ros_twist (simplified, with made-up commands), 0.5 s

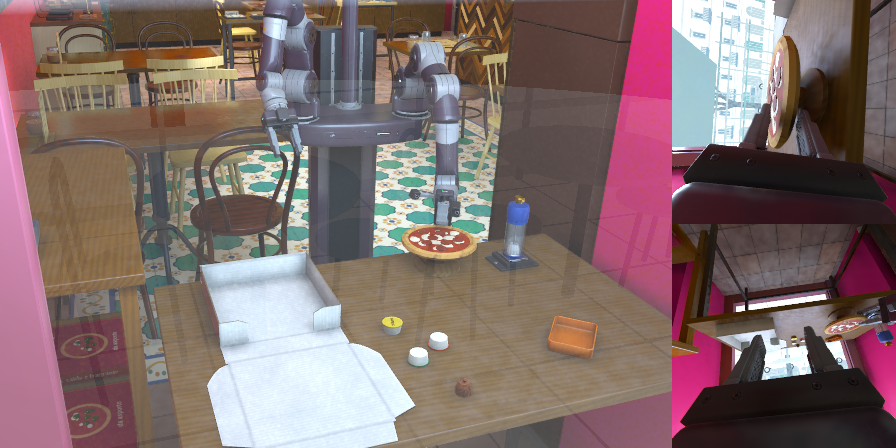R 362 -266 1026, 65 15 -74, -21 98 1, 55. L 622 111 873, 90 -38 -21, -19 8 -98, 38. Base. Camera 2221 -499 1610, -90 18 -40, 19 98 1

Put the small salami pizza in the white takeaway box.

right_twist: {linear: {x: 0.000, y: 0.000, z: 0.000}, angular: {x: 0.00, y: 0.00, z: 0.00}}
right_gripper: {position: 0.055}
left_twist: {linear: {x: -0.001, y: 0.000, z: 0.000}, angular: {x: 0.00, y: 0.00, z: 0.00}}
left_gripper: {position: 0.032}
cmd_vel: {linear: {x: 0.000, y: 0.000}, angular: {z: 0.000}}
